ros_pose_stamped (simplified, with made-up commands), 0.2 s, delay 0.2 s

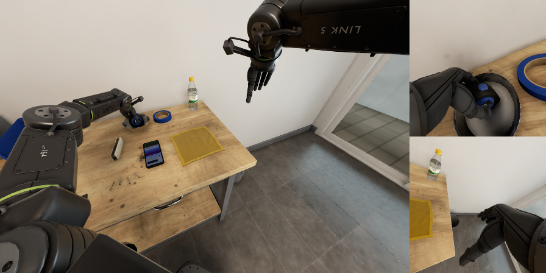R 567 47 315, 0 0 -100, 100 0 0, 81, tips 13 -10 103, 18 89 104, 3 90 105, -11 90 102, -24 88 86. L 599 636 56, 17 -9 -98, -47 -88 0, 49, tips 13 -8 105, 17 -70 105, 3 -70 105, -11 -70 102, -24 -72 92. Camera 132 33 498, 70 27 -67, 36 -93 0
right_pose: {position: {x: 0.5667, y: 0.0470, z: 0.3154}, orientation: {x: -0.707, y: -0.707, z: 0.001, w: 0.000}}
right_gripper: {position: 0.0806}
right_thumb: {thumb_x: 0.0125, thumb_y: -0.0103, thumb_z: 0.1033}
right_index: {index_x: 0.0178, index_y: 0.0890, index_z: 0.1043}
right_middle: {middle_x: 0.0033, middle_y: 0.0896, middle_z: 0.1053}
right_ring: {ring_x: -0.0106, ring_y: 0.0899, ring_z: 0.1022}
right_little: {little_x: -0.0237, little_y: 0.0878, little_z: 0.0858}
left_pose: {position: {x: 0.5994, y: 0.6358, z: 0.0563}, orientation: {x: 0.965, y: -0.241, z: 0.095, w: 0.025}}
left_gripper: {position: 0.0487}
left_thumb: {thumb_x: 0.0130, thumb_y: -0.0084, thumb_z: 0.1046}
left_index: {index_x: 0.0175, index_y: -0.0695, index_z: 0.1055}
left_middle: {middle_x: 0.0029, middle_y: -0.0699, middle_z: 0.1054}
left_ring: {ring_x: -0.0108, ring_y: -0.0698, ring_z: 0.1024}
left_little: {little_x: -0.0236, little_y: -0.0719, little_z: 0.0920}

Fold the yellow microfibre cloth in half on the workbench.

right_pose: {position: {x: 0.5666, y: 0.0469, z: 0.3155}, orientation: {x: -0.707, y: -0.707, z: 0.001, w: 0.000}}
left_pose: {position: {x: 0.5997, y: 0.6357, z: 0.0818}, orientation: {x: 0.965, y: -0.241, z: 0.095, w: 0.025}}
left_gripper: {position: 0.0480}
left_thumb: {thumb_x: 0.0130, thumb_y: -0.0094, thumb_z: 0.1046}
left_index: {index_x: 0.0171, index_y: -0.0700, index_z: 0.1054}
left_middle: {middle_x: 0.0030, middle_y: -0.0700, middle_z: 0.1053}
left_little: {little_x: -0.0235, little_y: -0.0716, little_z: 0.0919}
